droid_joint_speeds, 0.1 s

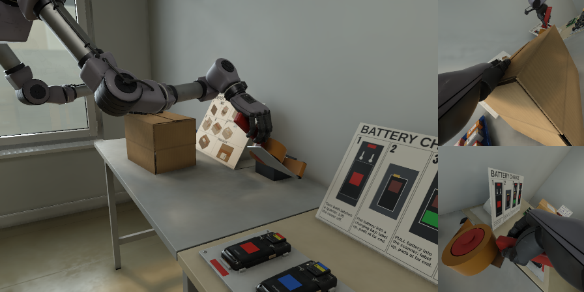R joints 12 35 81 -9 -90 92, 446 -636 215, 8 -11 -99, -12 -99 10, 16, tips 17 29 124, 22 60 125, 5 59 124, -11 53 119, -27 40 101. L joints 20 -7 77 53 -69 -71, 569 33 146, 20 -42 -89, -39 80 -46, 29, tips 52 -105 75, 30 -144 95, 5 -155 101, -20 -145 97, -44 -123 85. Torso joints 605. Base. Camera -341 -1074 434, 77 58 -26, 60 -80 1

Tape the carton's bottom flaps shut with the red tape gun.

[-0.18, 0.14, 0.07, -0.42, 0.91, -0.14, 0.98, 0.000, 0.000, 0.000, 0.000, 0.000, 0.000, 0.000, 0.000, 0.000, 0.000, 0.000, 0.000, 0.000, 0.000, 0.000, 0.01, 0.01, -0.03, 0.02, 0.01, -0.02, 0.72, 0.000, 0.000, 0.000, -0.001, 0.007, 0.012, 0.000, 0.000, 0.000, 0.000, 0.000, 0.000, 0.000, 0.000, 0.000, 0.000, 0.000, 0.000, 0.00]
